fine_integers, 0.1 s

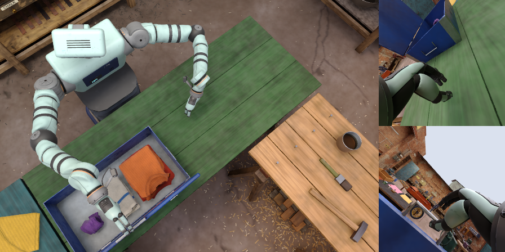R 799 -257 509, 71 1 -70, 70 1 71, 40, tips 13 13 105, 18 66 105, 3 66 105. L 492 249 72, 0 0 -100, -51 86 0, 24, tips 13 -21 104, 18 -58 106, 3 -58 105. Base. Camera 897 -112 1470, -23 21 -95, 63 78 2
79854,-25668,50930,17473,17678,7372,4006,1267,1344,10457,1766,6616,10524,349,6602,10516,49239,24940,7240,-8251,30305,28,2418,1257,-2108,10421,1817,-5767,10577,349,-5806,10504,0,0,0

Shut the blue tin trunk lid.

80487,-25853,50494,17468,17661,7364,3995,1280,1310,10460,1763,6559,10444,268,6572,10503,49251,24966,7219,-8247,30296,29,2403,1253,-2088,10419,1809,-5765,10570,349,-5823,10529,7,8,1
